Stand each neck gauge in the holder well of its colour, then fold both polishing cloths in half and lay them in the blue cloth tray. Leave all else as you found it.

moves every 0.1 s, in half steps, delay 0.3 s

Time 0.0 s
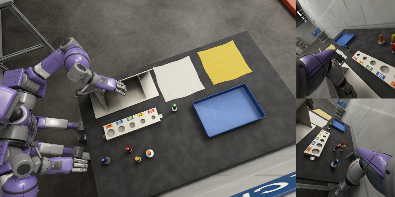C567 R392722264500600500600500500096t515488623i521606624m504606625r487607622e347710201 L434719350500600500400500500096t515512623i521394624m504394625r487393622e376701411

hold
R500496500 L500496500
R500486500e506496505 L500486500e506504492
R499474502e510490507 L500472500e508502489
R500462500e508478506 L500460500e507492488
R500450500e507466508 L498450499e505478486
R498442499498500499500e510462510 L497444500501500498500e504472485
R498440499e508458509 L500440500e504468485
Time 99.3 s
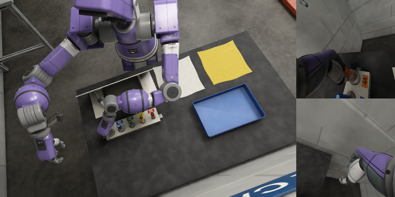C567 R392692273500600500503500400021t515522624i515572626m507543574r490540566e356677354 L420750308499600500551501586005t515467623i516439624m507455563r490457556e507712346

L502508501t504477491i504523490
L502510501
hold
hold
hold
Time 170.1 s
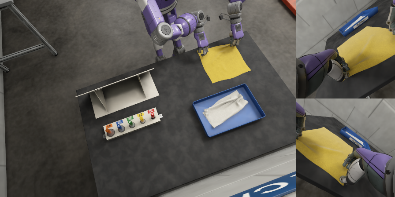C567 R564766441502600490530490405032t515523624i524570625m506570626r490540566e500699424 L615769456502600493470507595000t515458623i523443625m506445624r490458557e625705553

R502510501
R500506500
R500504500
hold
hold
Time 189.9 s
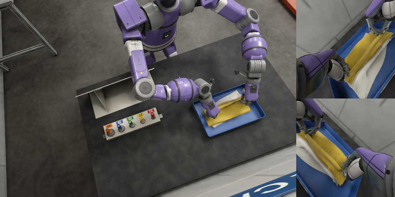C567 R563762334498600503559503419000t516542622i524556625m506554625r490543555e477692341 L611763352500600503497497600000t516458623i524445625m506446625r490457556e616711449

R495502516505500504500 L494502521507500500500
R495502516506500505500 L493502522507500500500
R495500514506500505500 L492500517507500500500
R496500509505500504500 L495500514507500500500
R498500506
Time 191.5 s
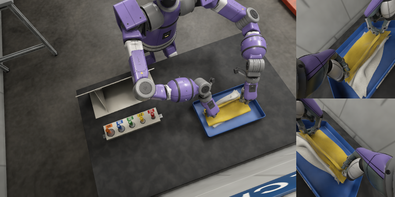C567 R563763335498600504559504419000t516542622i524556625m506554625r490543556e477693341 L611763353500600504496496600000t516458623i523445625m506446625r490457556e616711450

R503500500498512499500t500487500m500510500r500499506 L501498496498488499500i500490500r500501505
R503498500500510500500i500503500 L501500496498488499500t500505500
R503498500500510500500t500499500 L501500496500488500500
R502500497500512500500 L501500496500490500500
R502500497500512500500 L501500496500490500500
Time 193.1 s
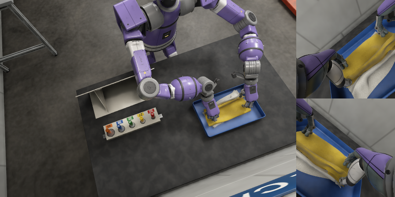C567 R564764334499600503542503409040t515519624i523574626m506574625r490540566e481695343 L612764351499600503477497597040t515481624i523426625m506425625r490460566e614714448

hold
hold
hold
hold
R500504500 L500504500498500499500
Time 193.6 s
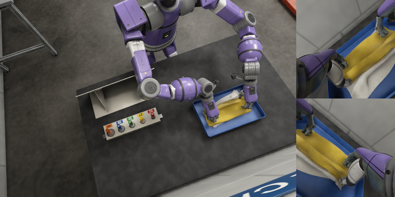C567 R564767333499600501542502409040t515519624i523574626m506574625r490540566e482696343 L612766350499600502477498597040t515481624i523426625m506425625r490460566e614715448

R500508500498500499500 L500508500
R500508500 L500510500498500499500
R500506500498500499500
L500506500
hold
Lm500500501
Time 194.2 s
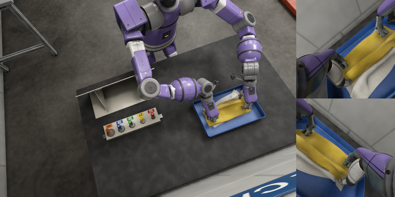C567 R564767333500600501542501409040t515519624i523574626m506574625r490540566e482697343 L612767350500600501477499597040t515480624i523426625m506426625r490460566e613715448

Rm500501501
Lt501501500i501499500
Rt501499500
Rt501497500i501503500m500504501 Lt501503500i501497500m500496500
R501504498m500505500 L501504498t501503500
R502504497t500496500 L501504496499500502500t501504501i500496501m501495501
R502504494t500494500i500504500m500508501 Lt500506501i500495501m501493501
R502502494 L501504496i500495500
R503502492t500493500i499507500m500509501 L502504494t501507500i499494500m500492500
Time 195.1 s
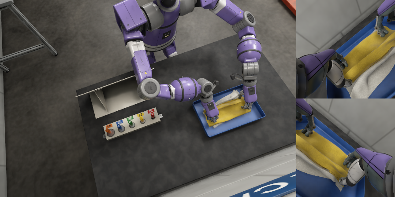C567 R564767333500600500542500409042t515518624i524576625m506575625r490540566e482697343 L612768350500600500477500597042t515482624i524424625m506425625r490460566e613715448

R503504492t500497500 L502504494i499499500m499495500
R503504492t500497500i500504500m501509500 L502504494t501508500i500498500m499493500
R502504494500500500500m501508500 L501504496t500508499i500498499m499494499
R502504494t500497500i500504500m501509500 L501504496t500509499i500496499m500494499
R502502494i500503500m500507500 L502504494t500509499i500496500m500494500
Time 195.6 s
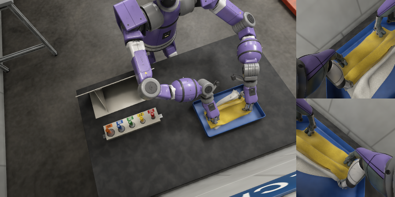C567 R565767332500600500542500409057t515511624i523582625m506582625r490540566e482697343 L612767349500600500477500597056t515488625i523417626m507416626r490460566e613715447

R502502494500500500500t500496500i500505500m500508501 L500502493t500507499i500496500m500495500
R502504494m499506501 L500502493t499506499i500496500m500494500
R502504494t500495500i500503500m499506500 L502502494t499501500i500496500
R502504494m499504500 L502502494t499497501
Rt500498500 Lt500496501i500499500
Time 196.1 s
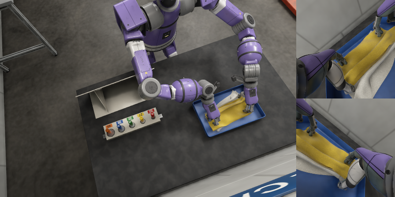C567 R565767330500600500542500409068t515507624i524588626m507592625r490540566e483697343 L612768347500600500477500597074t516500624i524413625m506408625r490460566e613716446

Rm500501501 Lm500500501
Rm500500501 Lt500497500m501501501
Rm500499501 Lm501502501
Rm500498501 Lm500503500
Rm500497500 Lm500503500
R498502499t500499500 L500502500t500500501
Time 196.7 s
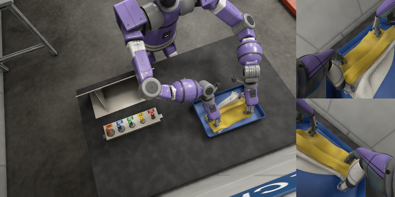C567 R566767329500600499542499409075t515503624i524591626m506595625r490540566e483697344 L613768346500600500477500597075t515498624i524409625m506405625r490460566e612716445

R499492502i500501500m500497500 L500492500m500503501
R499480502 L500478503
R499460502m500498500 L500460503m500502500
R499448504 L498448503t500501499m500500499
R499452504 L498452503
R499468502 L499466502m500499500
R500484500 L500484500
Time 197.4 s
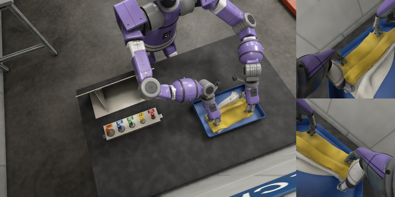C567 R566765329500600500542500409075t515502624i524591626m506592625r490540566e482695343 L613765346500600500477500597073t515497625i524409625m506409626r490460566e613715445

L500494500
hold
hold
R498488506 L498488506
R495474514 L496474512
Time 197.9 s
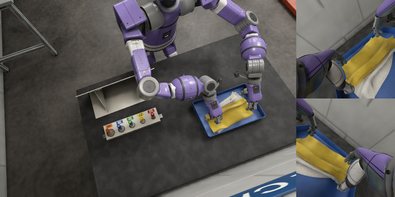C567 R565756330500600500542500409074t515502624i524591626m506591625r490540566e482691341 L612756347500600500477500597074t515498624i524409625m506409625r490460566e615712445

R488456526 L492456527
R480446540500498500500 L490446543498502499500
R470440553497494500500 L490440560498504499500
R463440560497492500500 L492440571498506499500
R461440566500492500500 L490442577500508500500
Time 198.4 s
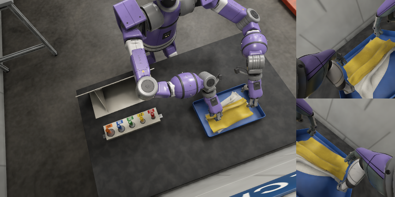C567 R564750334500600500542500409074t515502624i524592626m506591625r490540566e480689341 L611750351500600499477501597074t515498624i524409625m506409625r490460566e616710448

R458442566500494500500 L491442578500508500500
R460446563499494502500 L492446574500508500500
R466454555499494502500 L492454564499508502500
R475462544500494500500 L493464550
R481476528 L496474535500504500500
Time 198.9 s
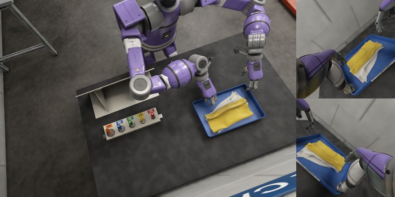C567 R554734350502600498547497412074t515502624i524592626m506591625r490540566e475681338 L609734369501600497483503598074t515498624i524409625m506409625r490460566e622700465

R490488513 L498488516
hold
hold
hold
hold
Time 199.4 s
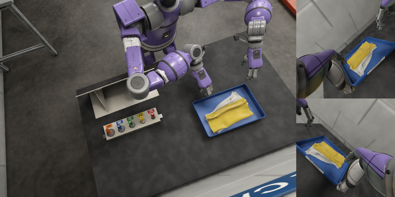C567 R549727358502600497550497414074t515502624i524592626m506591625r490540566e473677338 L608727379501600497487504599074t515498624i524409625m506409625r490460566e624690476

hold
hold
hold
hold
hold
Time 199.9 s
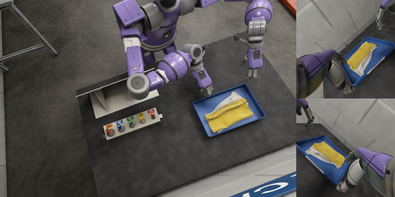C567 R549727358502600497550497414074t515502624i524592626m506591625r490540566e473677338 L608728379501600497487503599074t515498624i524409625m506409625r490460566e624690476

hold
hold
hold
hold
hold
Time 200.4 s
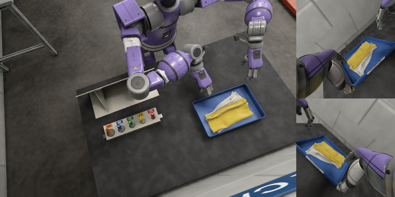C567 R549727358501600497550497414074t515502624i524592626m506591625r490540566e473677338 L608728379501600497487503599074t515498624i524409625m506409625r490460566e624690476

done
